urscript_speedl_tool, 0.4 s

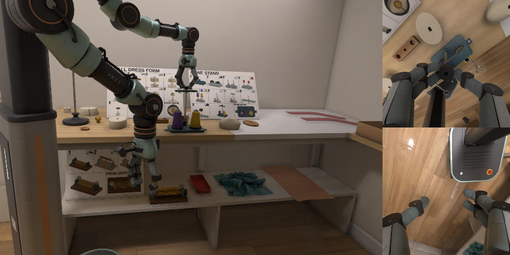R -113 384 737, 0 100 0, -68 0 73, 59, tips 0 -39 145, 12 38 146, -12 38 146. L -13 178 1376, 0 100 0, 87 0 -49, 24, tips 0 21 145, 12 -20 146, -12 -21 146. Base. Camera 1151, 2 27 96, 100 -6 0

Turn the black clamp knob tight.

speedl(in_tool([0.000, 0.000, 0.000, 0.00, 0.00, 0.00]), a=5) # right
rq_move(134) # right
set_thumb([0.000, 0.000, 0.000]) # right
set_index([0.000, 0.000, 0.000]) # right
set_middle([0.000, 0.000, 0.000]) # right
speedl(in_tool([0.004, -0.002, 0.000, 0.00, -0.01, -1.93]), a=5) # left
rq_move(202) # left
set_thumb([0.000, 0.001, 0.002]) # left
set_index([0.000, 0.000, 0.002]) # left
set_middle([0.000, 0.002, 0.001]) # left
set_base([0.000, 0.000, 0.000])
